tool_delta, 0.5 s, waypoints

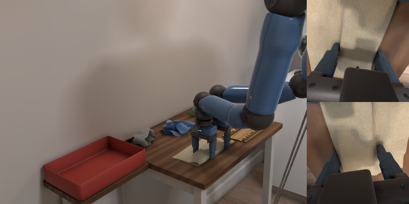R 243 686 1392, 1 100 0, -75 0 66, 73. L 171 686 1311, 0 100 0, 75 0 -67, 70. Base. Camera 702, -2 33 94, 100 5 0

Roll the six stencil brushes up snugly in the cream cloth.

R500496500500500500488 L499504501500500500494 B500500500
